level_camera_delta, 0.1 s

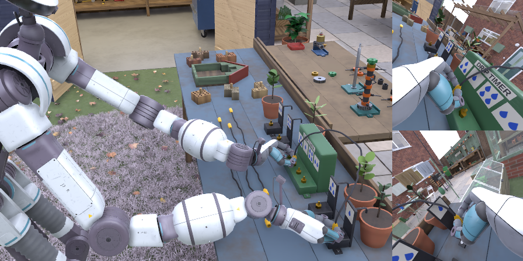R 389 898 988, 84 43 33, 36 0 -93, 2, tips 27 42 133, 27 71 135, 9 56 79. L 344 897 1377, 89 44 -12, -14 2 -99, 1, tips 27 -41 134, 28 -71 135, 8 -55 79. Base. Camera 954, -2 48 88, 100 4 0

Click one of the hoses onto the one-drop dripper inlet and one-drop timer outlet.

R500515500501500501498t501519490i504482489m500500499 L501516500500500501499t501478489i504520488m500500500 B500500500
